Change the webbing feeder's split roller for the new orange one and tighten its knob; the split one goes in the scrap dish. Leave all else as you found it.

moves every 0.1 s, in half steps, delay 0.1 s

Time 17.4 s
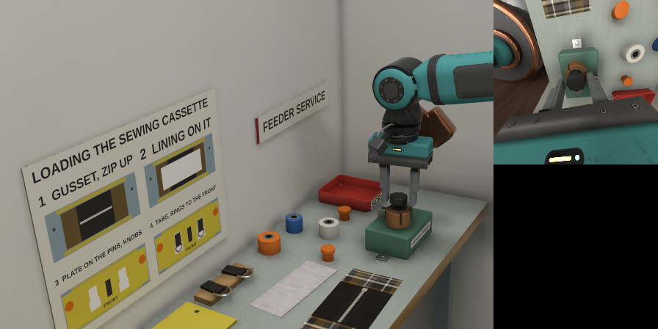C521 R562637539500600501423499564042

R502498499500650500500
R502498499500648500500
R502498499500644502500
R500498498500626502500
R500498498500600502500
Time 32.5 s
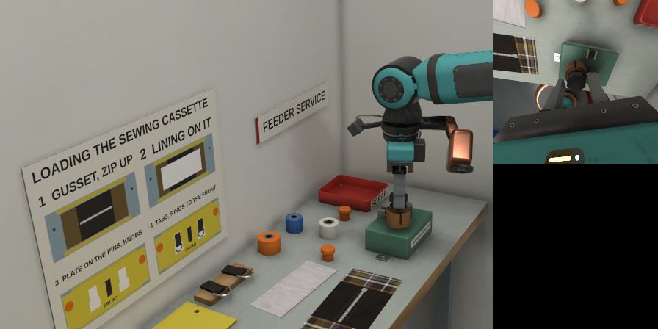C521 R562637539500600501533499595042

R500498498500490500460
R502496499500458500460
R500496498500420500490
R500496498500388500490
R500496498500366500490
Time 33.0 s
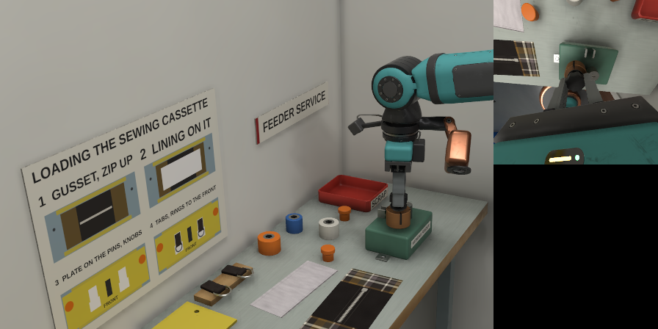C521 R562637539500600500515500599031

R500496498500356500500
R500496498500354500500
R500496498500354500500
R500496498500354498500
R500496498500354498500
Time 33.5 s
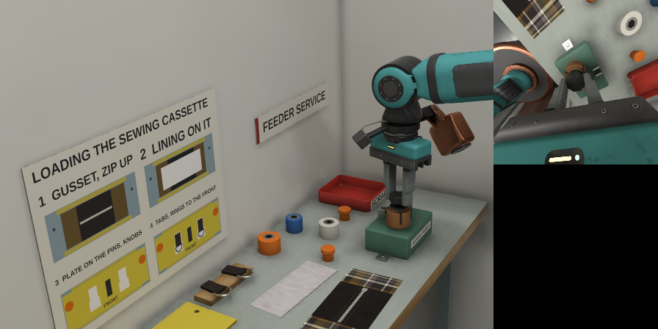C521 R562637539500600500427500568031

R500496498500354498500
R500496498500354498500
R500496498500354498500
R500496498500354498500
R499496498500354498500
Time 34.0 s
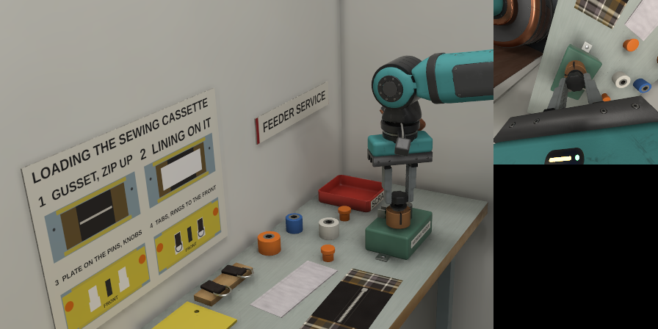C521 R562637539500600500403500474031

R499496498500354498500
R499496498500356498500
R500496498502356499500
R500496498502356500500
R500494498502354500500
